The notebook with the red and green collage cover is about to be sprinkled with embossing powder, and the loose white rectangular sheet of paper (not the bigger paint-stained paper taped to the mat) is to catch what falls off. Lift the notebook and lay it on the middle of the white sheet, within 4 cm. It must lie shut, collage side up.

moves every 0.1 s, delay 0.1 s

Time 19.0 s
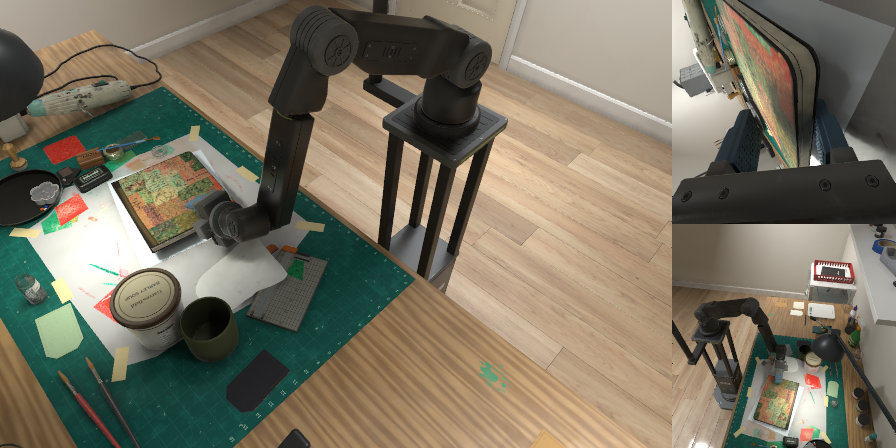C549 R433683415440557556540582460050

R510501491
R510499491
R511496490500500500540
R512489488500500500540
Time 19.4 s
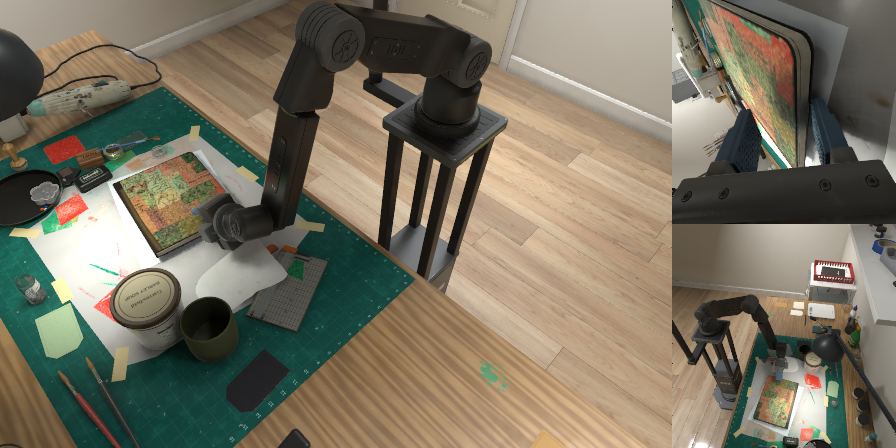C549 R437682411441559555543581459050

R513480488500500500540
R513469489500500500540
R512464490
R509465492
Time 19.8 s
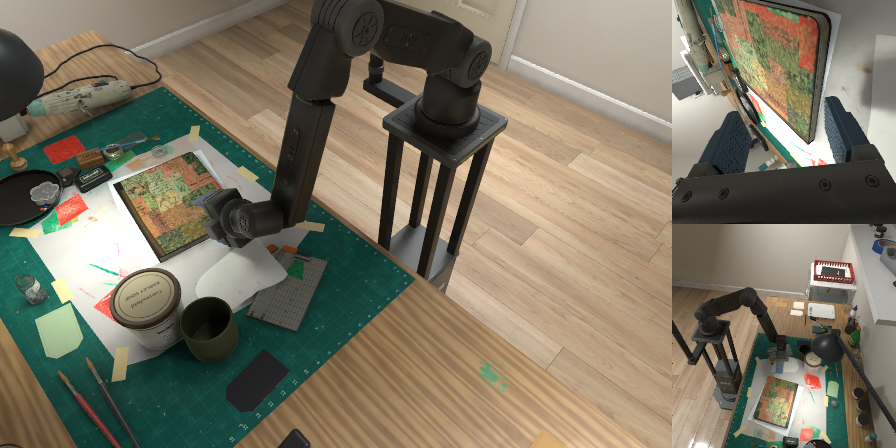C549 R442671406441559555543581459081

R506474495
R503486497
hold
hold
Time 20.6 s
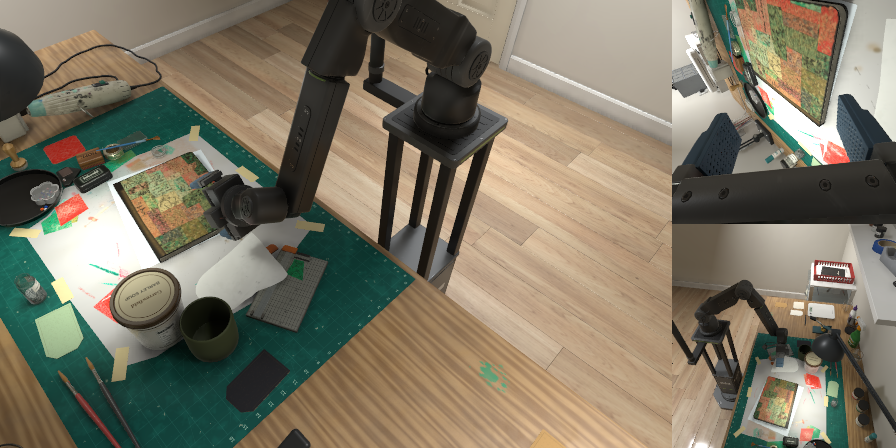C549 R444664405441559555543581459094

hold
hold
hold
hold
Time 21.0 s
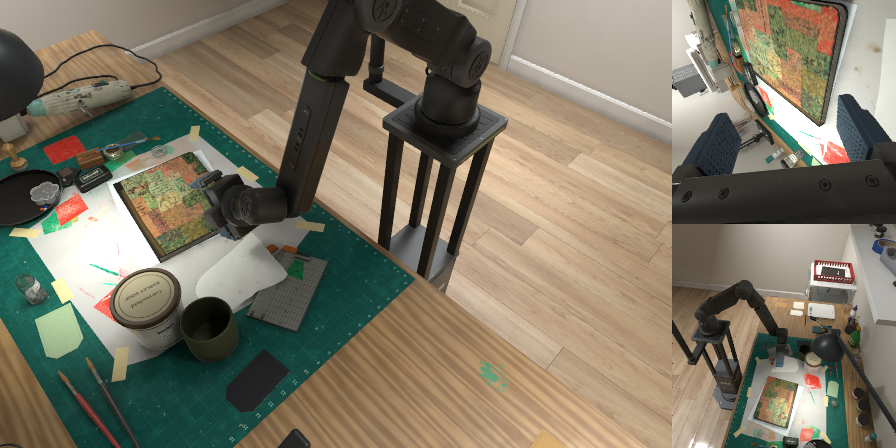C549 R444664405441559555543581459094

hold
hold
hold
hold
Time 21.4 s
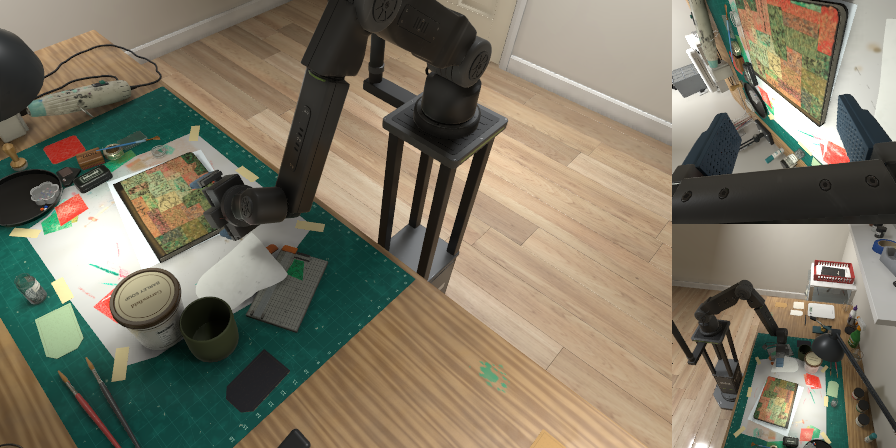C549 R444664405441559555543581459094

hold
hold
hold
hold
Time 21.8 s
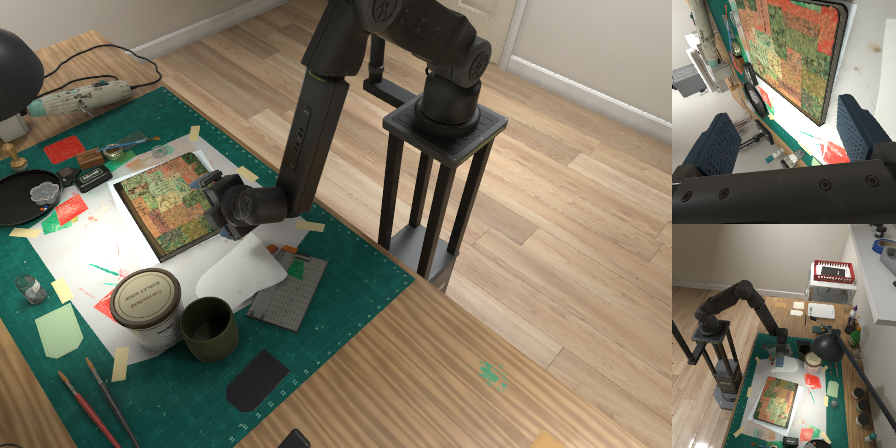C549 R444664405441559555543581459094

hold
hold
hold
hold
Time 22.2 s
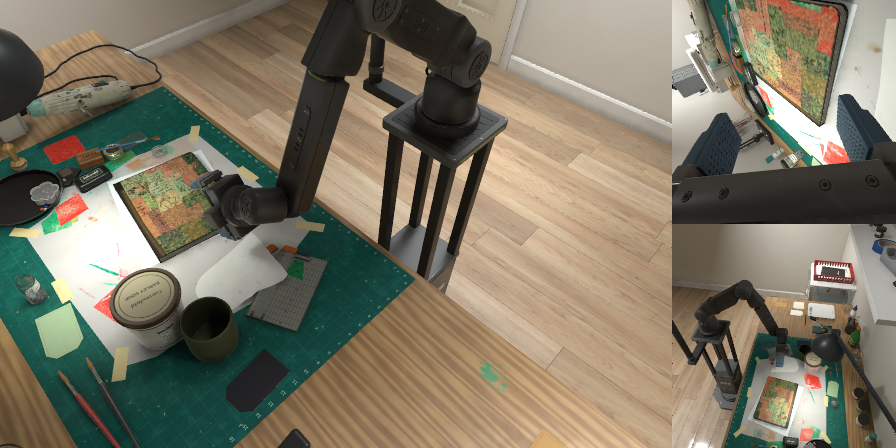C549 R444664405441559555543581459094

done
